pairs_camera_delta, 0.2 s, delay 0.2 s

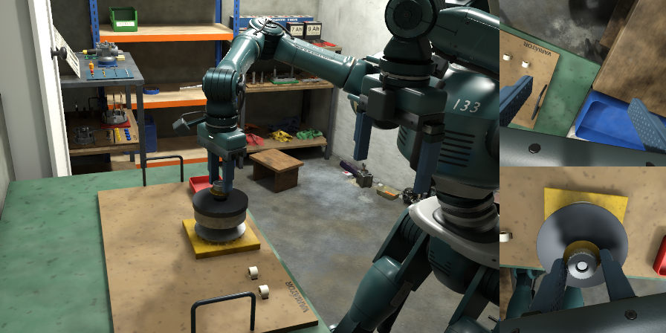R -61 33 1024, -4 91 41, -61 -34 71, 39. L 197 0 688, -4 92 40, 48 37 -79, 110. Base. Camera 599, 4 -91 -41

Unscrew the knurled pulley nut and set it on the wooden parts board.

R: position x=+0 y=+0 z=+0 rotation rx=-1.9 ry=+48.3 rz=+21.6 | L: position x=+0 y=+0 z=+0 | base forward=+0 left=+0 turn_left=+0.0
